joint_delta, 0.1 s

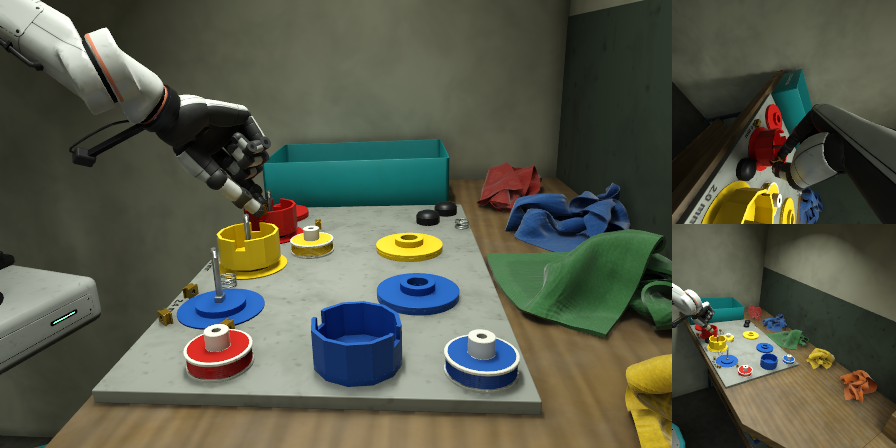R joints -17 -12 137 58 51 -165, 452 280 884, 54 24 -81, -29 95 9, 0, tips 22 52 176, 23 80 178, 9 63 96, -14 59 85, -30 57 77. Torso joints 355. Base. Camera 898 -397 1095, -40 87 -30, 92 40 -5

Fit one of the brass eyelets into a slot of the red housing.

R499535444405538606500t501503499i501496499m500500500r500500500l501500500 B500500500
